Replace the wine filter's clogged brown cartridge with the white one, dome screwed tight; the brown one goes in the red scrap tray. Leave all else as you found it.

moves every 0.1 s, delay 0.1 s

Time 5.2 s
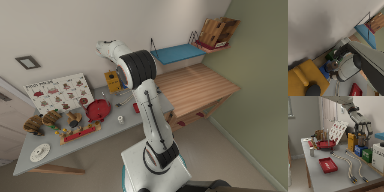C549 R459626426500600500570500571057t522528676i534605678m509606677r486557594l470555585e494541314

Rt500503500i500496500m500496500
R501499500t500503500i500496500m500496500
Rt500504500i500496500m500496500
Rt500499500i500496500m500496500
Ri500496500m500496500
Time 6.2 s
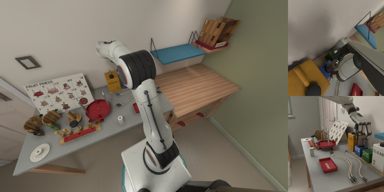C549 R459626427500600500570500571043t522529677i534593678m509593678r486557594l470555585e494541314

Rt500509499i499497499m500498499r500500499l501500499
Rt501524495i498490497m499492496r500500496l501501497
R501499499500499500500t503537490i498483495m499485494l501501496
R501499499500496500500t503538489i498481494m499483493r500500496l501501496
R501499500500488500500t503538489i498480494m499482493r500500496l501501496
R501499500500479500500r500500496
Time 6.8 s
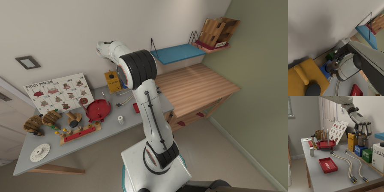C549 R459626426500600500564500577038t523533676i534592678m508591677r486557589l470557580e495540313

R500499501500467501500r500501496l500500497
R499499501500458501500t498538488m501485494r499501496l500500497
R499499501501460501500
R499499500501465501500t497538488r499501496l500501497
R500499500501471502500
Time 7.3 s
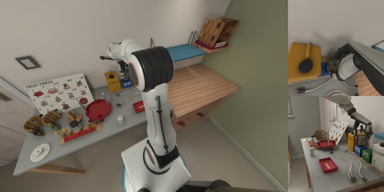C549 R458626427501600499501501600038t522532676i535591677m509591677r486558583l470558575e505534305

R500499500501476502500r500501497l500501497
R500498500501478502500
R500498500500480501500r500502498l500501499
R500498501500481501500
R500498501500481502500
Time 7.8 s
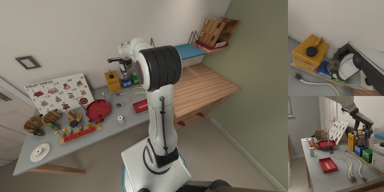C549 R458626427501600500460501592038t521532676i535590677m509592677r486560579l469559572e508534305

R500498501500480502500
R500498501500478501500
R499498500500477501500
R499498501500474502500
R499498501500472502500
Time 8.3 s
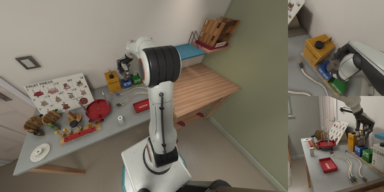C549 R457626427501600500425501566038t521532676i535590677m509591677r486560579l469559572e510536312

R499498501500471502500t503539488r500501500
R499498501499475501500
R499498501499481501500
R499498500499489501500
hold
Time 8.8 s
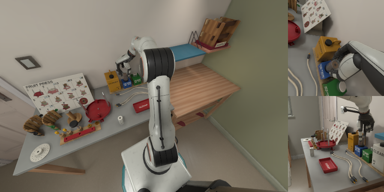C549 R457626426501600500405501531038t523532677i535591678m509591677r486561580l469559573e510541321

R499498501
hold
Rt500528493i497487496m500489496
R502498499t500508499i499496499m500497499
R504498499500501501500t500499500i500501500m500501500
Rt500498500i500501500m500501500
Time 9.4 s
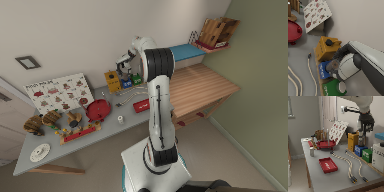C549 R458626426500600500405500532040t523531677i536593678m509593678r486561580l469559573e510541321

Rt500498500i500501500m500501500
R502499498500501500500t500497499i499501499m500501499
R501499498500503500500t500495499i499507499m500507499r500499502l500499502
R501499499499510500500t499496500i499510499m500511499l501497504
R500499499499518500500t499499501i498511500m500510500r500497509l502496506
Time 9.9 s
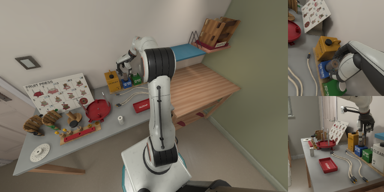C549 R458626426500600500408500538054t523526676i535601677m509601677r486560581l469558574e510540319

R500499498500525500500t499502501i499504501m500504501r500498506l501498507
R500498498500529500500
R499499498500529500500i500498500r500500503l500500502
R499500498501528499500m500499500l501500503
R499499498501525499500r500500503
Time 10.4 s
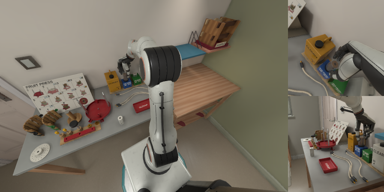C549 R458626426500600499439501579056t522528677i534605678m509605678r486558589l469555582e510534308

R499498498501522499500r500500503l501500503
R500499498500521499500r500500503
R499499498500522499500l500500501
R500500498500523499500r500499502
R500500499501523499500
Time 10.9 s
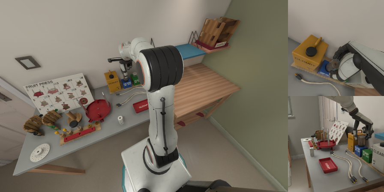C549 R458626426499600499477501597055t522528677i534605678m509605678r486557593l470555585e508533303

R499499499500525499500
R499499499500528499500
R500499500500533498500
R500500499500538498500
R500499499500542498500t499503500i500498500m500497500
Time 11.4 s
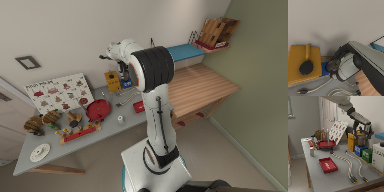C549 R458626426499600500535501594055t522528677i534605678m509605678r486557594l470555585e501535306

R500500499500537498500t499506500i500496500m500495500
R499500499500527499500i500496500m500495500
R500500499499514499500t500505500i500496500m500495500
R501499499499502499500t500505500i500496500m500495500
R501500499500489499500t500500499i500496500m500495500
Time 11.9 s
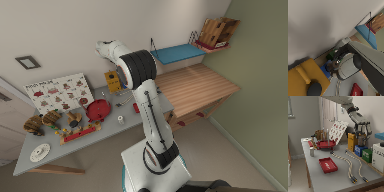C549 R458626426500600500569500573043t521534677i534599678m509598678r486557594l470555585e494540313

R501499499500478500500t500499500i500496501m500500499
R501499500500466500500i500496500m500501499
R501499500500458501500t500505499i500500499m500497499r499500499
R501498499500460501500t501512498i499497499m500493499r499501497l500501497
R502498499501467502500t501518496i499494498m500491498r500500496l501501496
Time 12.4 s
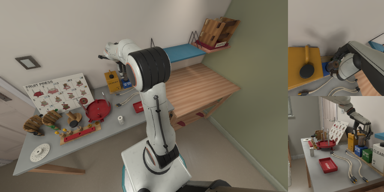C549 R458626426501600499513501599041t522535677i534597678m509597678r486557593l470556584e504534305

R501498499501471502500t501518496i499493498m500491497r500500496
R501497499501474502500t500518496i499493498r500500496l501501496
R501497500500476502500m500491497r500500496
R501497500500478501500r500501496l501501497
R501497500500478501500r500501496l500501497
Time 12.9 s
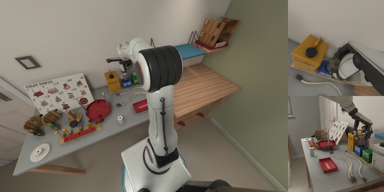C549 R458626426501600499464501593039t522536677i534596677m509596678r486557586l470557578e508533304

R501497500500478502500
R501497500500478502500r500501496l500501497
R501497501501476502500
R501497501500475502500r500501497l500501497
R501497501500472501500i499493499r499502498
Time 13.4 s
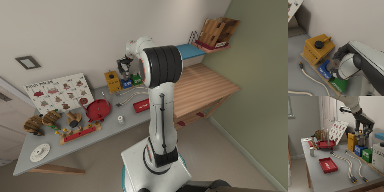C549 R458626426501600500428501569039t523536677i534596677m509596678r486558581l469559574e510535310

R501497501500470501500
R501497501500473502500
R501497501499478502500t498514497i499494499m500493498r500501499
R501497500499487501500t499505499i500498499m500497499
Rt500499500i500501500m500501500r500499500
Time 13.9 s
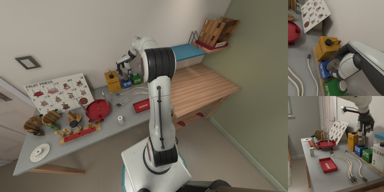C549 R458626426500600500405500532039t523535677i534596678m509596678r486560580l469559572e510541321

Rt500499500i500501500m500501500
R500497500500502500500t500498500i500502500m500502500
R500498500500509500500t500498500i500502500m500502500
R500499499500517500500t499495500i500505500m500505500r500500502l500499501
R500499498500524500500t499495500i500505500m500506500r500500505l501498505
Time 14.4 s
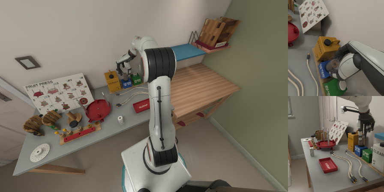C549 R458626426500600499410500544047t523532677i534600678m509600678r486559580l469559573e510539318

R500499498501529500500r500499505l500498504
R500499498501530500500t499499500i500502500r500498509l501498507
R500500498501527499500r500499507l500500505
R499500499500525499500r500500506
R500499499500523499500r500500503l500500502
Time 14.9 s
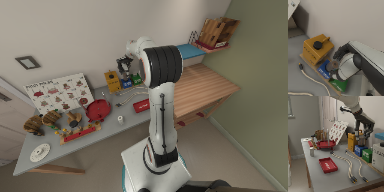C549 R458626426500600499444501583055t522528677i534604678m509604678r486557591l469557581e510534307

R500499498501522499500r500500502l501500502
R499499498501522499500
R500499499501522499500r500500501l501499501
R500500499500522499500l500499501
R500500498500524499500l500499501
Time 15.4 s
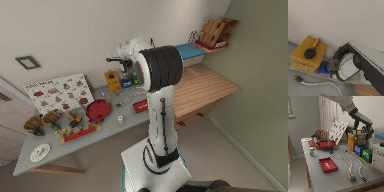C549 R458626426499600499484501599055t522528677i534604678m509604678r486557594l470556584e508533303

R500499499500528499500
R500499500500531498500
R500500500500537498500
R500500499500542498500t500502500i500498500m500498500
R499499499500538498500t500506500i500495500m500495500
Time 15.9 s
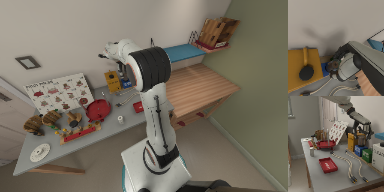C549 R458626426499600500548501588054t522529677i534604678m509604678r486557594l469556584e499537308

R499500499500529498500m500495500
R500500498500518499500t499505500i500495500m500495500
Rt499504500i500495500m500495500
Rt500505500i500495500m500495500
Rt500502500i499499500m500498500
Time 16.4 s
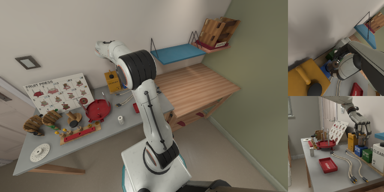C549 R458626426500600501571500571041t521535677i534597678m509598679r486557594l469556584e494540313

R501500499499499500500t500508498i499497499m500496498r500500498l501500499
R501500500499491500500t501515496i499494498m499493497r500500496l501501496
R501500500500479500500t501518496i499491498m499491497r500500496
R502499499500467500500i499492498r500500496l501501496
R502499499500458501500t501518496r500500496l501501497
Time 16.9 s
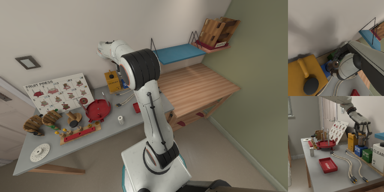C549 R458626426501600499546500589039t522536677i534596678m508597678r486557589l470557580e499537309

R502499499501459501500i499492498r500500496l501501497
R502499499501465502500r500501496l500501497
R502499500500470502500t499518495r500501496l500500497
R502499500501474501500r500501496l500501497
R502499500501477501500
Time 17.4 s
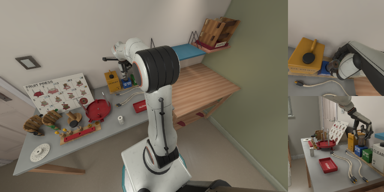C549 R458626426501600500483501599039t522536676i534595678m508596678r486558583l470558575e507533303

R502499500500477502500t499518496r499501497l500501498
R502499501500478502500
R502499501500479501500
R501498501500478501500r500502499l500500499
R501498501500476502500
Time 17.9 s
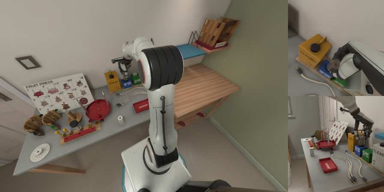C549 R458626426501600500440501580039t522536677i534595678m508596678r486559580l469559573e510534306

R501498501500475502500
R502498501500473501500
R502498501500470501500
R501498501500472501500
R501498502499477501500t498516496i499493499r499501499
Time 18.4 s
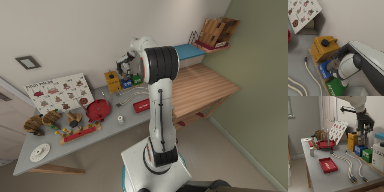C549 R458626426501600501410501544039t522536677i534595678m508596678r486560580l469559572e510539317

R501498501499486501500t499507498i500497499m500497499
Rt499500500i500501500m500501500r500499500
R501498501t500499500r501499500
R501498501500501501500t500499500i500502500m500502500
R501498500500507500500t500498500i500502500m500502500
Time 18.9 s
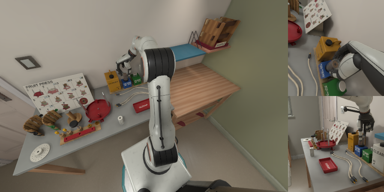C549 R458626426500600500405500533043t523533677i534597678m508597678r486560580l469559572e510541321

R501499499500515500500t499497500i500504500m500504500
R500499498500523500500t499495500i499507500m500506500r500497504l501498505
R500499499500528500500i499505500r499498509l500498505
R499499498501530500500r499499507l501497508
R500499498501528499500r500500504
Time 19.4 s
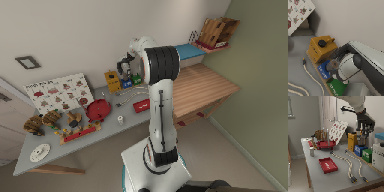C549 R458626426499600499428500570054t522529677i533604678m508604678r486557587l469557578e510535310

R500499498501525499500r500500503l500500504
R500499499501523499500r500500503l501500503
R499499499501522499500r500500503
R499499499500522499500r500500503l501500502
R500499498500522499500r500500503l500500502
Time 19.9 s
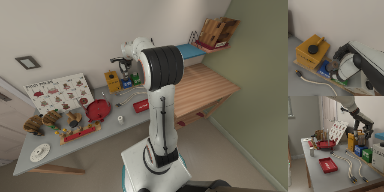C549 R458626426499600499466500594055t522528677i533604678m508604678r486557591l470556583e509533304

R500499499500523499500
R500499499500524499500
R500499499500527498500
R500499499501530498500
R500500500501536498500
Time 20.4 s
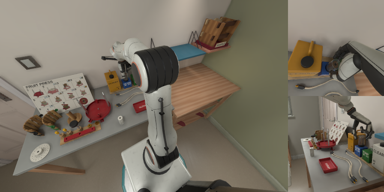C549 R458626426499600500515501599055t522528677i533604678m508604678r486557593l470556585e504534304

R500499500500541499500t500501500m500499500
R500500499500539499500t500505500i500496500m500495500
R500499499499532498500
R500500499499520498500t500505500i500496500m500495500
Rt499504500i500496500m500495500
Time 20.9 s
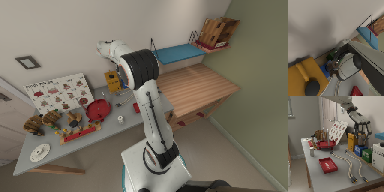C549 R458625426499600501569500572046t522533677i533600678m508599678r486557593l470556585e494540313

R501499499499493499500t499504500i500496500m500495500
R501499500500482500500t500499500i500496500m501500500
R502499499500471500500i500496500
R502499499500460501500t500502499i501500500m500498499
R501498499500458501500t500511498i500498499m500494498r500500498l501500498
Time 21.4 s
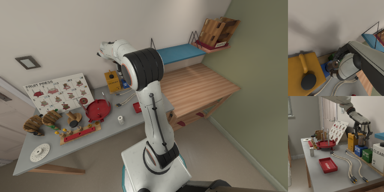C549 R458626426501600499534501594043t522533677i534597678m509598678r486557593l470556585e501535307

R501498499501464501500t501517497i499495499m499491498r500500496l501500496
R501498499501469502500t501519496i499492498m500491497r500500496
R501498500501473502500r500500496l501501496
R501498500500476502500i499492498m500491497r500500496l501501496
R501497500500477502500t500518496r500500496
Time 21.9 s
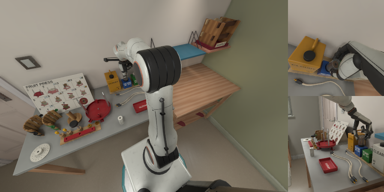C549 R458626426501600499476501597039t522536676i534596678m509596678r486557588l470556579e508533303

R501498500501478502500r500501496l500501497
R501497500501478501500r499501496l500501497
R501497500500478501500
R501497501500477502500r499501497l500501497
R501497501500475502500
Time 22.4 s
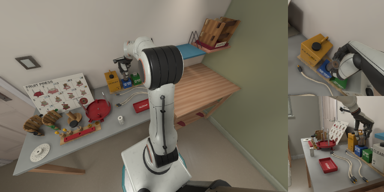C549 R458626426501600500438501578039t522536677i534596678m509596678r486558582l470558575e510534307

R501497501500473501500
R501497501500471501500r500502498l500501498
R501497501500472502500
R501497501499476502500
R500497500499483501500
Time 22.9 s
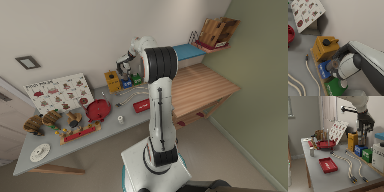C549 R458626426501600500407501538039t523536677i534596678m509596678r486560579l469559572e510540319

R501497500500492501500
hold
hold
R500497500500501501500t499513497i499494499m500494498r500501500
Rt500504499i500498499m500498499
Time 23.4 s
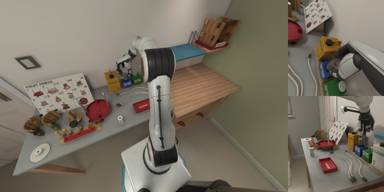C549 R458626426500600500405500531039t523536677i534596678m509596678r486560579l469559572e510541321

R500497500500501500500t500499500i500501500m500501500r500499500
R500497500500503500500t500499500i500501500m500501500r500499500
R500497500500510500500t500499500i500502500m500502500
R501498499500517500500t500499500i500503500m500503500
R500499498500524500500t500495500i500506500m500506500r500500502l500499502
